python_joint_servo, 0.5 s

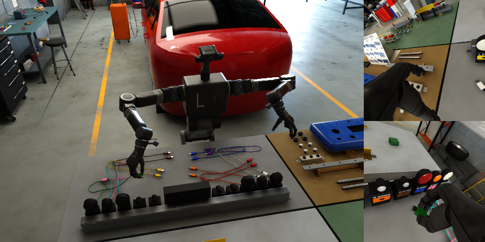R joints 113 67 -117 90 -119 62 -97, 558 -481 146, 16 9 -98, 68 -73 4, 12, tips 15 32 124, 24 59 125, 8 59 125, -10 41 57, -21 41 52. L joints 123 75 -108 121 -113 86 -93, 440 368 216, 8 -10 -99, -77 -64 0, 96, tips 15 12 123, 24 -105 124, 6 -106 125, -10 -40 66, -21 -39 60. Torso joints 304. Base. Camera 1669 -391 1191, -83 11 -55, 15 99 -3
right.servo_j([1.973, 1.170, -2.044, 1.568, -2.073, 1.086, -1.700])
right.gripper.move(0.012)
right.move_thumb(0.015, 0.032, 0.124)
right.move_index(0.024, 0.059, 0.125)
right.move_middle(0.008, 0.059, 0.125)
right.move_ring(-0.010, 0.041, 0.057)
right.move_little(-0.021, 0.041, 0.052)
left.servo_j([2.145, 1.312, -1.888, 2.119, -1.980, 1.504, -1.615])
left.gripper.move(0.096)
left.move_thumb(0.015, 0.012, 0.123)
left.move_index(0.024, -0.105, 0.124)
left.move_middle(0.006, -0.106, 0.125)
left.move_ring(-0.010, -0.040, 0.066)
left.move_little(-0.021, -0.039, 0.060)
torso.move(0.304)
base.move(0.000, 0.000, 0.000)

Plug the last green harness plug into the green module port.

right.servo_j([1.929, 0.820, -2.007, 1.716, -2.017, 1.604, -0.893])
right.gripper.move(0.000)
right.move_thumb(0.018, 0.058, 0.114)
right.move_index(0.022, 0.047, 0.120)
right.move_middle(0.006, 0.045, 0.119)
right.move_ring(-0.010, 0.042, 0.057)
right.move_little(-0.021, 0.041, 0.051)
left.move_index(0.024, -0.106, 0.124)
left.move_little(-0.021, -0.039, 0.059)
